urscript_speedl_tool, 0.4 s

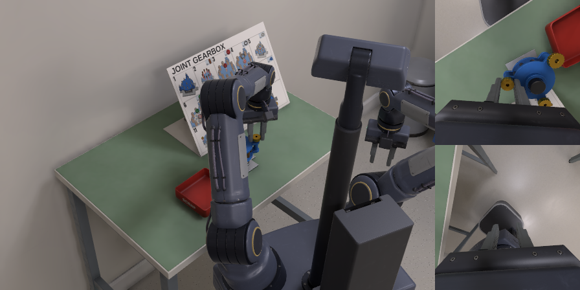R 463 1151 1253, -1 100 0, 95 0 -30, 35. L 116 1170 1377, 0 100 0, -98 0 -18, 25. Base. Camera 1282, 0 66 75, 100 0 0

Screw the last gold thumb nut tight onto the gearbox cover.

speedl(in_tool([0.000, 0.000, 0.000, 0.00, 0.00, 0.00]), a=5) # right
rq_move(173) # right
speedl(in_tool([0.000, 0.000, 0.000, 0.00, 0.00, 0.00]), a=5) # left
rq_move(162) # left
set_base([0.000, 0.000, 0.000])
